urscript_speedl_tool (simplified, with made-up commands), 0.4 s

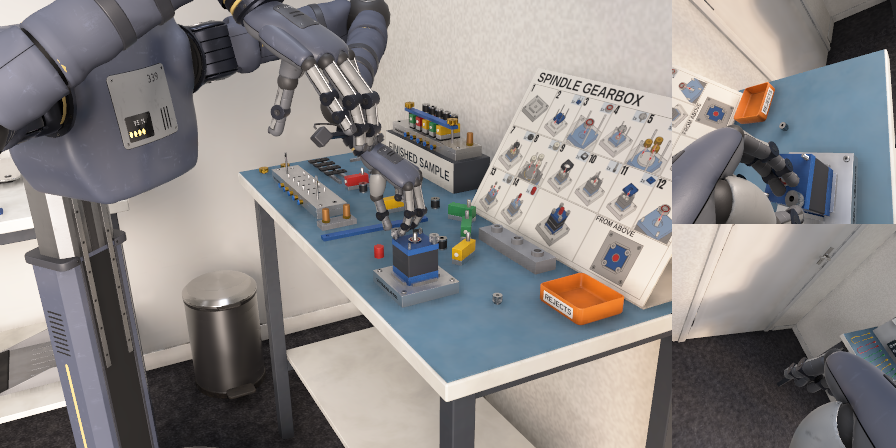R -25 192 730, 0 100 0, 87 0 -49, 96, tips 15 -12 123, 21 106 124, 4 106 125, -13 107 122, -28 104 102. L 77 461 1100, -1 100 1, -86 -1 51, 15, tips 15 -32 124, 24 -62 125, 6 -62 125, -10 -42 60, -22 -40 55. Base. Camera 575, -2 38 92, 100 5 0

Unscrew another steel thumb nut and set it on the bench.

right: speedl(in_tool([0.000, 0.000, 0.000, 0.00, 0.00, 0.00]), a=5)
right: rq_move(0)
right: set_thumb([0.000, 0.000, 0.000])
right: set_index([0.000, 0.000, 0.000])
right: set_middle([0.000, 0.000, 0.000])
right: set_ring([0.000, 0.000, 0.000])
right: set_little([0.000, 0.000, 0.000])
left: speedl(in_tool([0.000, 0.003, 0.001, 0.00, 0.00, 1.51]), a=5)
left: rq_move(211)
left: set_thumb([0.000, 0.000, 0.000])
left: set_index([0.000, 0.000, 0.000])
left: set_middle([0.000, 0.000, 0.000])
left: set_ring([0.000, 0.005, 0.009])
left: set_little([0.002, 0.004, 0.009])
set_base([0.000, 0.000, 0.000])
